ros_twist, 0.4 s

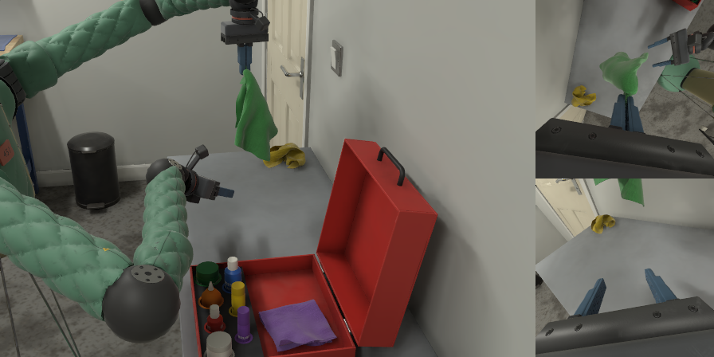R 641 12 109, 62 60 -50, 69 -72 0, 69. L 728 118 392, 0 0 -100, -98 -18 0, 2. Base. Camera 532 -1376 831, 15 88 -45, 99 -17 1

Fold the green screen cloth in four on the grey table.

right_twist: {linear: {x: 0.000, y: 0.000, z: 0.000}, angular: {x: 0.00, y: 0.00, z: 0.00}}
right_gripper: {position: 0.069}
left_twist: {linear: {x: 0.000, y: 0.006, z: -0.045}, angular: {x: 0.00, y: 0.00, z: 0.00}}
left_gripper: {position: 0.003}
cmd_vel: {linear: {x: 0.000, y: 0.000}, angular: {z: 0.000}}
